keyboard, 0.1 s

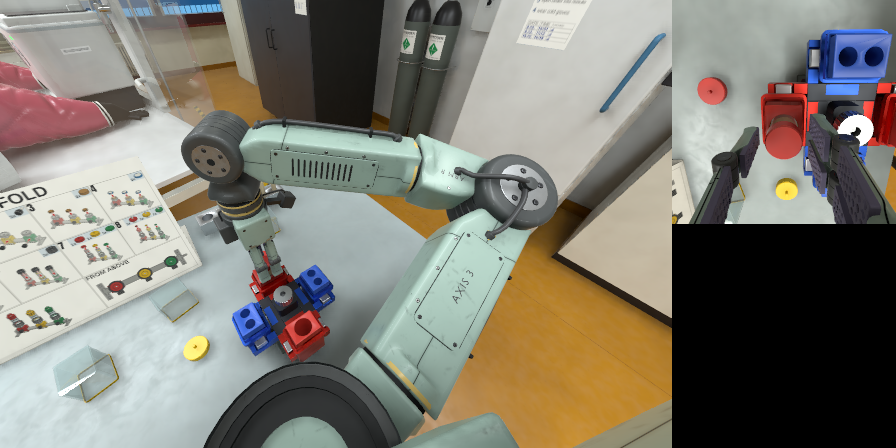R -144 393 278, 0 100 0, 59 1 -81, 46. Base. Head -17 46. Camera 549, 0 72 70, 100 0 0

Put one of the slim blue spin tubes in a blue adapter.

> a5 r11 w10 e1 x12
